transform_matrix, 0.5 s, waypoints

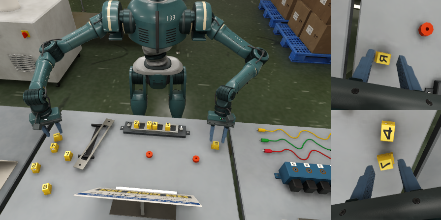R 479 -462 60, 0 1 -100, 36 -93 0, 42. L 527 262 64, 42 -8 -90, -18 -98 0, 41. Base. Camera 1100 9 822, -71 3 -71, 2 100 2
right matrix: 0.932 0.363 0.000 0.479 0.363 -0.932 0.005 -0.462 0.002 -0.005 -1.000 0.060; gripper: 0.042
left matrix: 0.891 -0.176 0.419 0.527 -0.158 -0.984 -0.079 0.262 0.427 0.004 -0.904 0.064; gripper: 0.041
base: 0.000 0.000 0.000

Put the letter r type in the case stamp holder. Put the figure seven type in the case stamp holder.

right matrix: 0.940 0.342 -0.003 0.476 0.342 -0.940 -0.003 -0.463 -0.004 0.002 -1.000 0.029
left matrix: 0.888 -0.177 0.425 0.526 -0.157 -0.984 -0.081 0.265 0.432 0.005 -0.902 0.034
